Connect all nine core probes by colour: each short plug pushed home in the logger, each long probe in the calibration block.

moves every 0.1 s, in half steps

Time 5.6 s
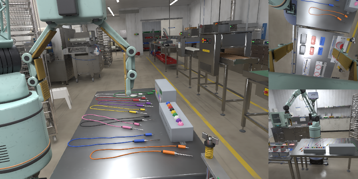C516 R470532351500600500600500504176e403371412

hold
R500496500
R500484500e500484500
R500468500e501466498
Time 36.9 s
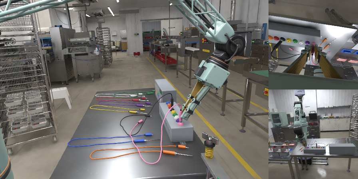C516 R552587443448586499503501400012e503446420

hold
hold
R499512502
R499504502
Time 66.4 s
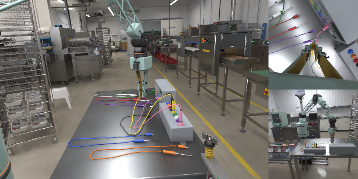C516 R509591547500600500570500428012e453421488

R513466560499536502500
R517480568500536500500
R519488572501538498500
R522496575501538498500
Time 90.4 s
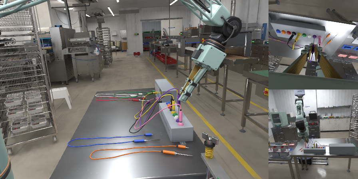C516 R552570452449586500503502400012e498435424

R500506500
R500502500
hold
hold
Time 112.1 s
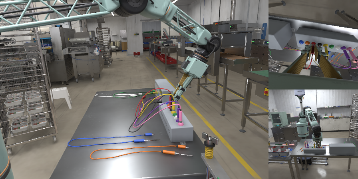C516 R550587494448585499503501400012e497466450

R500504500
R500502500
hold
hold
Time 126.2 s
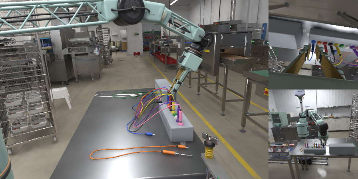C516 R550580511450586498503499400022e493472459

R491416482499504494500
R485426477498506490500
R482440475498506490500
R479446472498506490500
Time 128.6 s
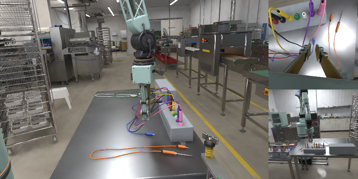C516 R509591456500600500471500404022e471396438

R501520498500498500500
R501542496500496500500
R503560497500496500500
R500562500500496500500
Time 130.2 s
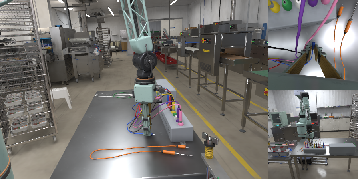C516 R510611456500600500475500403013e481413442

hold
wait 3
R479494506500498500500
R459482513
R452452518500496500500
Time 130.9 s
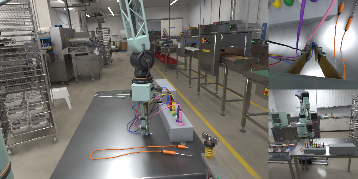C516 R505610457500600500476500403012e479411444

R456422519499494502500
R474402520
R490394518500498503500
R503394518502498501500
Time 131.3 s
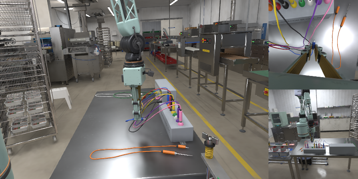C516 R499590461501600500479500402012e466393444

R505394522
R508402538501498498500
R513412554501496498500
R516436578501494498500
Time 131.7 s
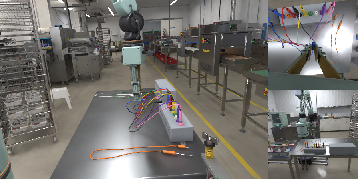C516 R501569469503600501481502402012e453378441

R520460596501490498500
R523484604500490500500
R524496607502490501500
R522502609504490501500
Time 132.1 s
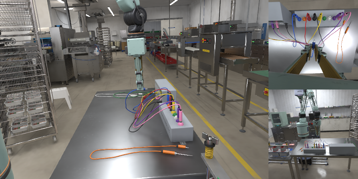C516 R505563490502600500488500401012e449381452

R522500609504492498500
R524500607505492497500
R522502609505492497500
R522502606504492498500
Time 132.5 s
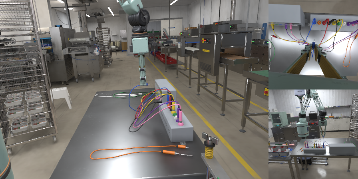C516 R510563510502600500493501400012e449389464

R521500607504494498500
R522502609507494498500
R522502606507494498500
R522502606505494497500
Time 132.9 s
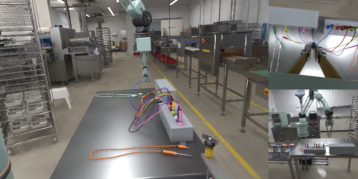C516 R515563537502600501499501400012e449400475

R522506606505494497500
R521520605
R521538597504496498500
R518564582503496500500
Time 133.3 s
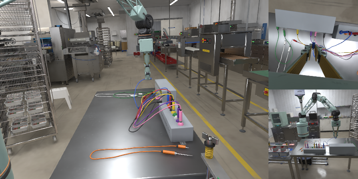C516 R520567559502600501502501400012e451416487

R515586564502498501500
R511600543502500501500
R508604528502500501500
R512600520503500500500
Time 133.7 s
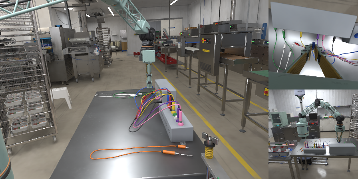C516 R522587569499600499503499400012e455440496

R516588515503500500500
R520560511
R521530506
R514510501
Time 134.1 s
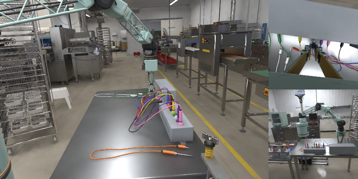C516 R526600572499600499503499400012e459454499

hold
hold
hold
hold
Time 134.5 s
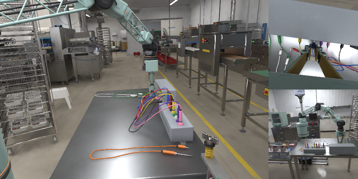C516 R526601572499600500503500400012e459453498

hold
hold
hold
hold
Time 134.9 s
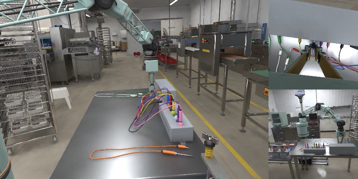C516 R526601572499600500503500400012e459454498

hold
hold
hold
hold
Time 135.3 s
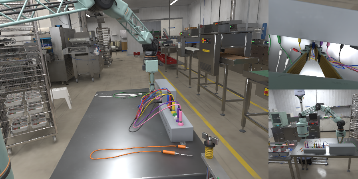C516 R526601572499600500503500400012e459454498

hold
R506498499
R511498499
R516500500
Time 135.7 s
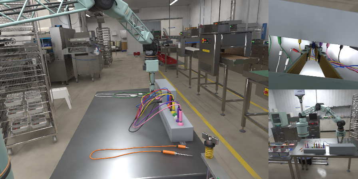C516 R527600572499600500503500400012e459454498

R516502500
R510500500
hold
hold
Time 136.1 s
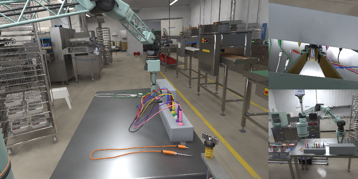C516 R529601572499600500503500400012e460456498

R510500500
R520500501
R523500501
R522500502
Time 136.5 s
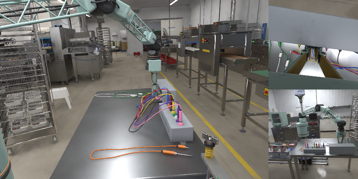C516 R531600572498600500503500400012e461459497

hold
hold
R504500501
R497500500
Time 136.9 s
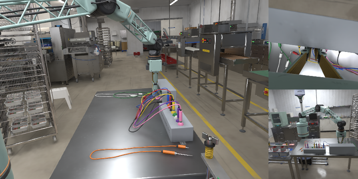C516 R532601572498600500503500400012e462459497

hold
R498500499
hold
hold
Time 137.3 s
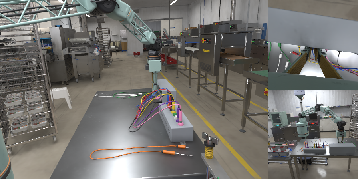C516 R532601572499600500503500400012e461458497

R498500499500500500510
R498500499500500500509
hold
hold
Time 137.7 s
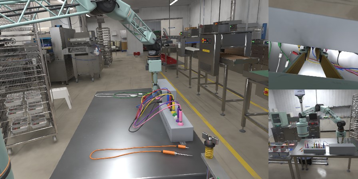C516 R532601572499600500503500400022e461458497

hold
hold
R497488500
R492468501
R478458511499500492500
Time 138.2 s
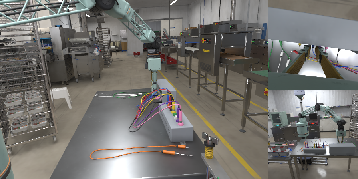C516 R531596572500600501503501400022e461455497

R465464531501498480500
R456482547501498470500
R464494553501498464500
R473502555501496464500
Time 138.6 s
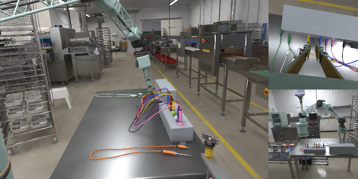C516 R523593582521598502505501400022e448442503

R477504556502496463500
R481504554503498461500
R483504556502498463500
R489508558502496463500
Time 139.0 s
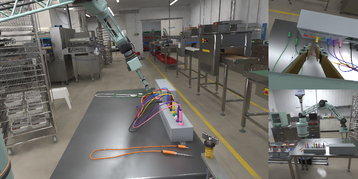C516 R519594594545589504507501400022e435441513

R493508556503496464500
R496508556505496463500
R503508557503496461500
R505510561504496460500
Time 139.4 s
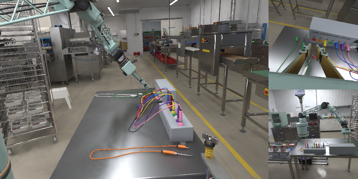C516 R519595604563577507510501401022e425450521

R507510558504498460500
R512512559504496460500
R517516558506496461500
R519520549505496468500
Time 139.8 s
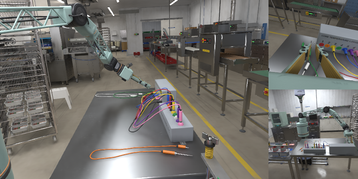C516 R522598618582556510512500401022e417469529

R519522531504496480500
R516518513503498487500
R510510503
hold
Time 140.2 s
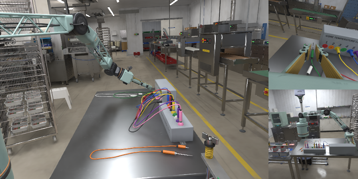C516 R524601621586550510512500401022e416480531

hold
hold
hold
R500514500
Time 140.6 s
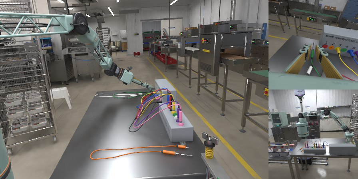C516 R524602620586550511513500401022e416480531

R500530500
R502542501
R501540498
R500530500
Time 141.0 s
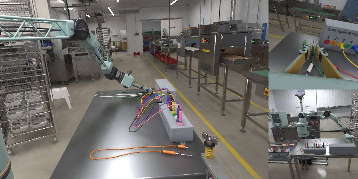C516 R525610620586550511512500401022e417488531

R500518500
hold
R500504500
hold
hold
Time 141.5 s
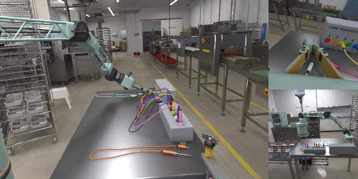C516 R525612620586550511513500401022e417490531

R500500500500500500478
hold
hold
hold
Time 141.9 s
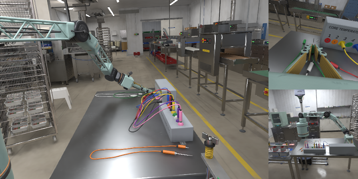C516 R525612620586550511513500401013e417490531

hold
hold
R498486499
R495464496499500502500
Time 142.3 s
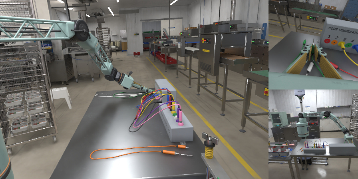C516 R524610620586549511513500401012e416489531

R495436491499500504500
R497408487499502507500
R500394482498502512500
R501390477497504513500
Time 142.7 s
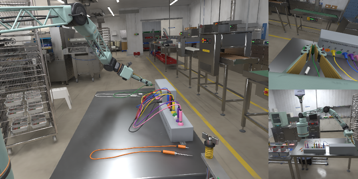C516 R523590617584553513514501401012e417468529

R500392469496504515500
R496398458496504517500
R490408440496504520500
R485424423495504525500
